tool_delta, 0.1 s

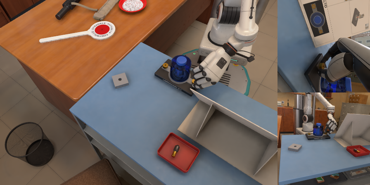R 224 880 655, -54 81 22, -42 -3 -91, 9, tips 19 44 176, 23 87 178, 9 62 95, -14 58 85, -30 58 76. Base. Camera 926, -5 82 56, 100 5 0

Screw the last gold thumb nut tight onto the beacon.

R498500502510499513491t504526492i503478492m500500496r499501497l500501497 B500500500
